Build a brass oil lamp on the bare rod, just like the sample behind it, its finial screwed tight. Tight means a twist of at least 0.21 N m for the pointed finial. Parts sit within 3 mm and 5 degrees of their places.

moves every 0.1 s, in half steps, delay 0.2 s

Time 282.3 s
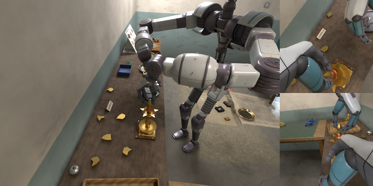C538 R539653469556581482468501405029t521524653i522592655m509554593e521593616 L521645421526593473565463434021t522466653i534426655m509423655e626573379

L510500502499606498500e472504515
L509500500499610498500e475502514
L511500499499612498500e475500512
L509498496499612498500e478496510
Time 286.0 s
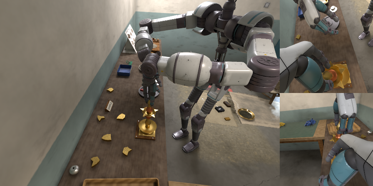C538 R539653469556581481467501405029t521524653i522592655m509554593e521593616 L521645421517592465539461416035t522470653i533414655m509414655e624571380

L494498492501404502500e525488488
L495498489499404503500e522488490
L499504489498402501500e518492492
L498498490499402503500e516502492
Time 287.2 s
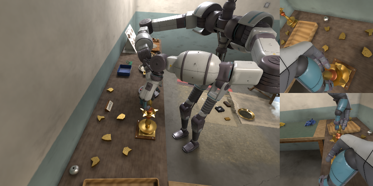C538 R539653469556581482468501405029t521524653i522592655m509554593e521593616 L521645419517592534542462582035t522470653i533414655m509414655e629569377

L511502499501392497500e475512514
L512502501501388497500t499497500i500505499m500505499e472514515
L511500504498388496500t499495500i500507499m500506499e472516515
L510504507500412496500i500506500m500506500e475516514
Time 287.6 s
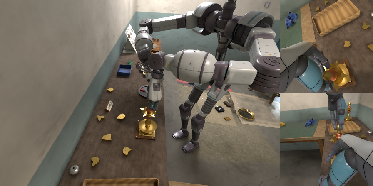C538 R539653469556581482468501405029t521524653i522592655m509554593e521592616 L521645418486592536469461587035t522470653i533414655m509415655e625572379

L503500503501456497500t500501500i500504500m500505500
Lt501501500i500504500m500505500
Li500505500m500501500
L500500500499504498500i500505500
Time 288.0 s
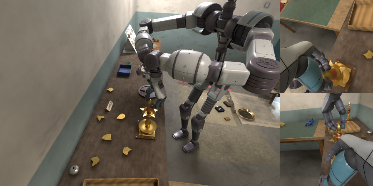C538 R539653469556581481468501405029t521524653i522592655m509554593e521592616 L522645419471592525430462560026t521468653i533422655m509421655e622574381

L498500501t500498500i500500499m500501500
L496502500500526500500t501492499i500501499m500504499
L492502497500568500500t501488498i499503499m499506498
L491500495500600500500i499505499e519484489
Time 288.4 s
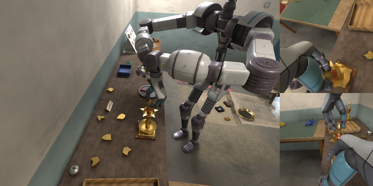C538 R539653469556581482468501405029t521524653i522592655m509554593e521593616 L522645419473593525432463563024t521468654i534424654m509423655e622574381

L490500498501610502500t500489497i499506498m500506497e523480487
L488500499501610502500t500488497i499507498m500507497e525484486
L490500502501610502500t500487496e523490487
L491500504499608503500e524494489
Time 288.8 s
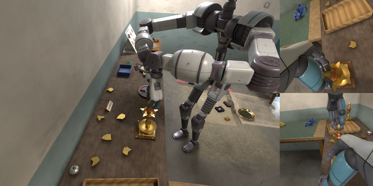C538 R539653469556581482468501405029t521524653i522592655m509554593e521593616 L521645419497593538491462592021t522466653i534424654m509424654e626570379

L492500506499604503500e520496491
L493498508501602502500e515496493
L493500510503600501500e511488495
L496498511503598501500e507488497
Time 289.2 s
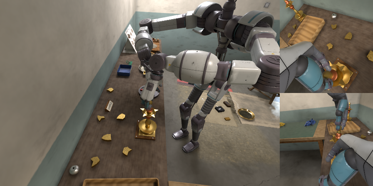C538 R539653469556581482467501405029t521524653i522592655m509554593e521593616 L521645419525593527560463571021t522466653i534425654m509424654e629569377

L498498510503598501500e504498498
L501500511503598501500e498506501
L501498511501598502500e495508503
L502498510500598500500e489510505
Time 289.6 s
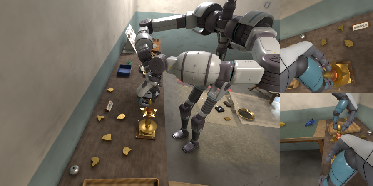C538 R539653469556581482468501405029t521524653i522592655m509554593e521593616 L520645420538593504592462511021t522466653i534425654m509424654e630568377

L504500509502596499500e484510508
L506500508502596499500e482510508
L508498507500598500500e481510511
L510500507499600498500e477510513
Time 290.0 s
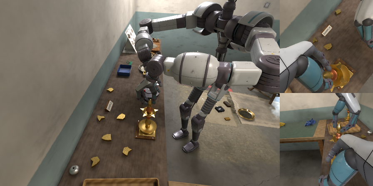C538 R539653469556581482468501405029t521524653i522592655m509554593e521593616 L521645420530593478576463446021t522466653i534425654m509424654e627570378

L511500504499602498500t499487497e475508514
L511500504499606498500t499490498i499504499m500505498e475506512
L512500501499608498500e475502512
L512500497499610498500t499487497i499505498m500506498e477500513
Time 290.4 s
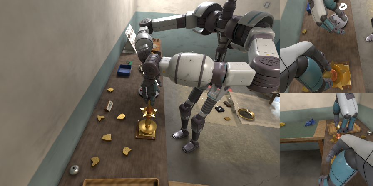C538 R539653469556581482468501405029t521524653i522592655m509554593e521593616 L522645421506593463518463409021t521466653i533425654m509424654e623572381

L511500495497614499500t500486497e479496512
L510500493497616499500e483494510
L507500492497614499500i499506498e484480508
L505500491497614499500e489472505
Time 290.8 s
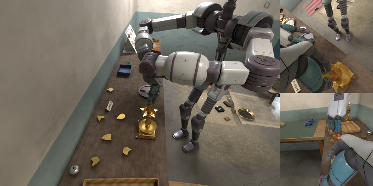C538 R539653469556581482468501405029t521524653i522592655m509554593e521593616 L522645420476593471444463426021t521466653i533425654m509424654e619571382

L504500489497614499500e495478503
L501500488497614499500e499484498
L498500492496582500500e501488497
L499500498496536500500
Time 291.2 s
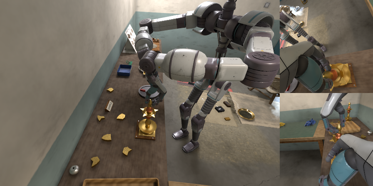C538 R539653469556581482468501405029t521524653i522592655m509554593e521593616 L523645419462593499408462494021t522466653i533425654m509424655e618567382

hold
hold
Lt498488497i499505499
L500500500500498500500t499495499i500502500m500503499
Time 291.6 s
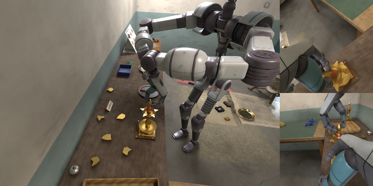C538 R539653469556581482468501405029t521524653i522592655m509554593e521593616 L523645419464593508409463519021t522466653i533425654m509424655e618566382

L500500500500496500500t500501500i500500499m500499500
Li500499500
L500500500498496501500m500499500
L501500502498488501500t500501500i500499500m500499500
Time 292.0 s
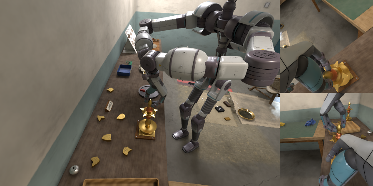C538 R539653469556581482467501405029t521524653i522592655m509554593e521593616 L523645419464593507409463517024t522468653i534424654m509423655e618566382

L501500506500448500500t500502500i500498500m500498500
L500500509500406500500t500505500i500493500m500493500e495512504
L498500510500386500500i500492500m500493500e499510503
L496500511500382500500t500501500e504510498
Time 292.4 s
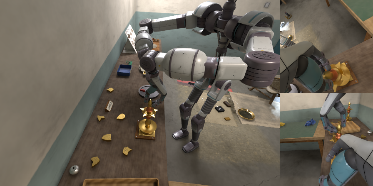C538 R539653469556581482468501405029t521524653i522592655m509554593e521593616 L523645420463593493409463483030t522470653i534420654m509420655e618568383

L495502509502382499500t500498500e509510496
L492502506503384501500e514508491
L488496503501386502500e519502489
L492502502503388501500e521502488
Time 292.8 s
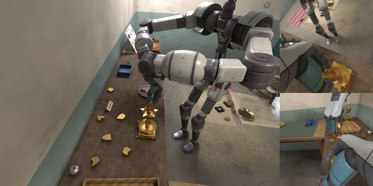C538 R539653469556581481467501405029t521524653i522592655m509554593e521592616 L522645421482593466456462419036t522470653i534414654m509415655e619569383

L491500500503390501500e525498486
L489498496501392502500e527492487
L489500496501396502500e525492488
L490498493501400502500e526490486
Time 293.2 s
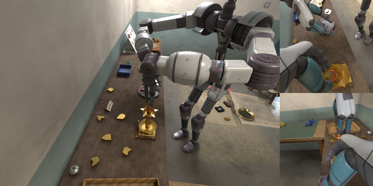C538 R539653469556581482468501405029t521524653i522592655m509554593e521593616 L522645421513592464530462413035t522470653i534414654m509415655e623569380

L494500492501402502500e525490486
L494502492499404503500e523490487
L493496490499406503500e520486491
L498502490500406500500e516488492
